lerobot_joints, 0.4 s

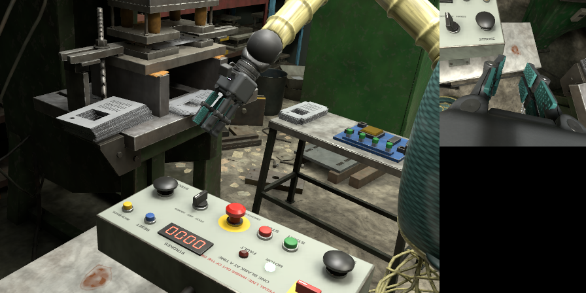R joints 125 14 63 115 87 30 44, 629 242 964, 30 56 -78, 90 -45 2, 37. Torso joints 515. Base. Camera 71 1078 1371, 48 -77 -42, -83 -55 6
{"j1.pos": 125.3, "j2.pos": 14.3, "j3.pos": 63.5, "j4.pos": 115.1, "j5.pos": 86.6, "j6.pos": 30.3, "j7.pos": 44.1, "grip.pos": 33, "t1.pos": 515.5, "forward.pos": 0.0, "left.pos": 0.0, "turn_left.pos": 0.0}

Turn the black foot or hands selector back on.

{"j1.pos": 121.3, "j2.pos": 8.2, "j3.pos": 67.0, "j4.pos": 113.2, "j5.pos": 84.2, "j6.pos": 24.5, "j7.pos": 40.8, "grip.pos": 33, "t1.pos": 515.4, "forward.pos": 0.1, "left.pos": 0.0, "turn_left.pos": 0.0}
